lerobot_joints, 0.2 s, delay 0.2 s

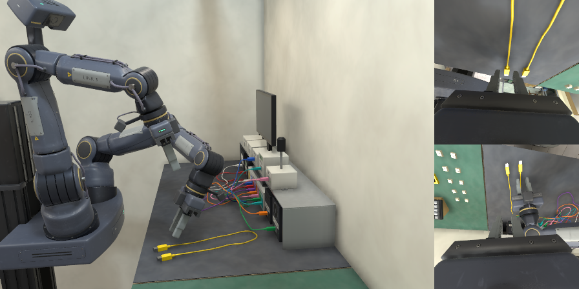R joints -104 17 -122 103 5 64 -34, 397 -309 273, 30 7 -95, -21 98 0, 20. L joints -27 83 42 48 -28 86 -103, 384 -235 52, -48 -13 -86, 27 -96 0, 28. Torso joints 455. Base. Camera 448 -1214 521, 7 97 -22, 100 -8 -4
{"right_j1.pos": -103.6, "right_j2.pos": 16.6, "right_j3.pos": -122.4, "right_j4.pos": 102.7, "right_j5.pos": 4.9, "right_j6.pos": 64.4, "right_j7.pos": -33.7, "right_grip.pos": 18, "left_j1.pos": -27.1, "left_j2.pos": 82.6, "left_j3.pos": 41.9, "left_j4.pos": 48.4, "left_j5.pos": -28.4, "left_j6.pos": 86.4, "left_j7.pos": -103.4, "left_grip.pos": 25, "t1.pos": 455.4, "forward.pos": 0.0, "left.pos": 0.0, "turn_left.pos": 0.0}

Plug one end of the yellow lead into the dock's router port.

{"right_j1.pos": -103.6, "right_j2.pos": 16.6, "right_j3.pos": -122.5, "right_j4.pos": 102.7, "right_j5.pos": 4.9, "right_j6.pos": 64.4, "right_j7.pos": -33.7, "right_grip.pos": 18, "left_j1.pos": -26.6, "left_j2.pos": 83.3, "left_j3.pos": 41.3, "left_j4.pos": 49.9, "left_j5.pos": -28.7, "left_j6.pos": 84.2, "left_j7.pos": -103.4, "left_grip.pos": 25, "t1.pos": 455.4, "forward.pos": 0.1, "left.pos": 0.0, "turn_left.pos": 0.0}
